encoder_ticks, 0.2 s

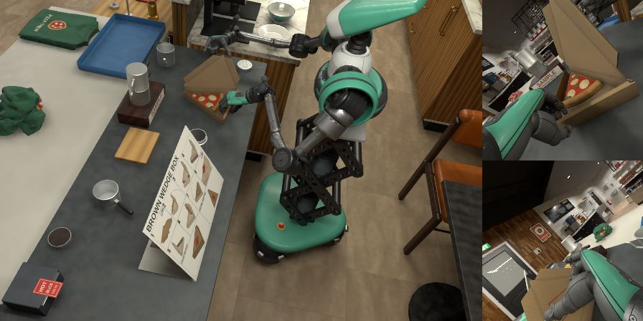R joints 37 32 -16 59 131 -74 -11, 554 -192 1065, -29 96 -3, 94 29 19, 71, tips 15 -12 123, 15 104 124, 7 43 74, -10 40 66, -21 39 60. L joints 33 26 -62 117 -7 -82 64, 450 7 921, 25 -1 -97, -97 5 -25, 21, tips 15 -29 124, 21 -65 125, 4 -65 125, -12 -65 122, -27 -68 109. Torso joints 331. Base. Camera 299 1255 2096, 3 -64 -77, -98 -17 10
2467,2413,1862,2724,3539,1206,1918,71,15,-12,123,15,104,124,7,43,74,-10,40,66,-21,39,60,2419,2347,1340,3376,1973,1116,2774,21,15,-29,124,21,-65,125,4,-65,125,-12,-65,122,-27,-68,109,331,0,0,2048

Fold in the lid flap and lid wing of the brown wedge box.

2467,2412,1861,2722,3538,1205,1917,71,15,-12,123,15,105,124,7,43,74,-10,40,65,-21,39,60,2439,2355,1362,3429,2012,1078,2770,21,15,-29,124,21,-65,125,4,-64,126,-12,-66,122,-27,-68,109,331,0,0,2048
